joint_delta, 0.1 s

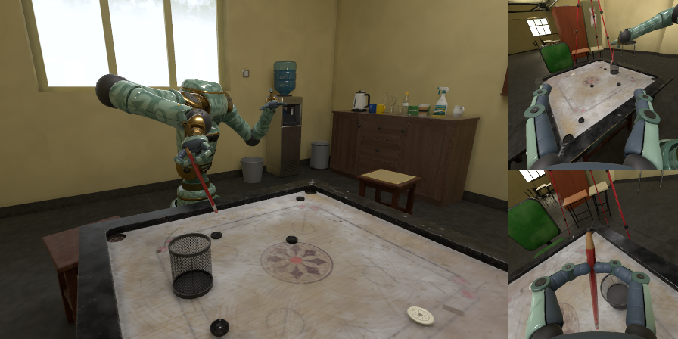R joints 62 113 -69 114 22 -67 -152, 301 -597 912, 33 -88 -34, -93 -25 -26, 2, tips 0 -8 84, 0 5 85. L joints 31 41 1 138 -73 60 -122, 327 69 982, 20 -98 -7, -96 -19 -19, 83, tips 0 50 96, 0 -49 97. Torso joints 224. Camera 547 -1067 1043, -25 93 -27, 97 25 -1

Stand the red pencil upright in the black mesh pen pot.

R521531413428344643544498t500516485i500477472 L502500500500500500501500
